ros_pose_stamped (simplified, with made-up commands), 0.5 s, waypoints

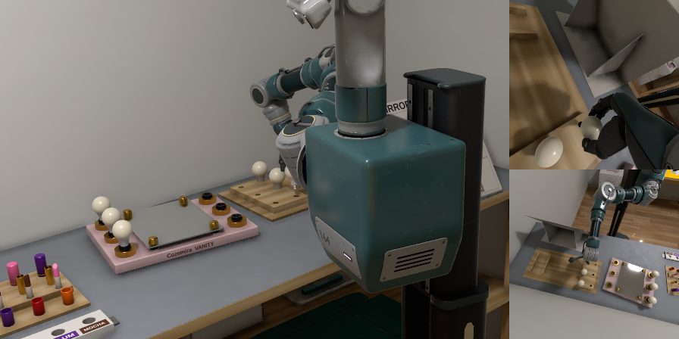R -124 -694 99, 17 -17 -97, -68 69 -24, 37, tips 15 19 124, 24 71 126, 6 70 125, -9 40 61, -21 40 55. Base. Camera 510 845 677, -31 -90 -32, -94 34 -7
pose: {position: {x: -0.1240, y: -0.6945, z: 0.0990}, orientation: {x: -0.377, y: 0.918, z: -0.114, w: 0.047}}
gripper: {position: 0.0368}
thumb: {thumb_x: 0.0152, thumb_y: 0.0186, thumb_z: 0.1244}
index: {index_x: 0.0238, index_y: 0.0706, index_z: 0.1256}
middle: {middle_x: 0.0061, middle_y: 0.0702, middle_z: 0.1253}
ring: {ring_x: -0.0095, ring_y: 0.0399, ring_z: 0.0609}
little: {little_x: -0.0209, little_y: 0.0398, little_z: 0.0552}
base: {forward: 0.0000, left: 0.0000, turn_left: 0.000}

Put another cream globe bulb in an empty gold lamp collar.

pose: {position: {x: -0.0758, y: -0.7110, z: 0.1273}, orientation: {x: -0.735, y: 0.666, z: -0.082, w: 0.093}}
gripper: {position: 0.0232}
thumb: {thumb_x: 0.0162, thumb_y: 0.0331, thumb_z: 0.1222}
index: {index_x: 0.0229, index_y: 0.0637, index_z: 0.1242}
middle: {middle_x: 0.0061, middle_y: 0.0630, middle_z: 0.1233}
ring: {ring_x: -0.0094, ring_y: 0.0409, ring_z: 0.0576}
little: {little_x: -0.0210, little_y: 0.0404, little_z: 0.0529}
base: {forward: 0.0006, left: 0.0001, turn_left: 0.000}
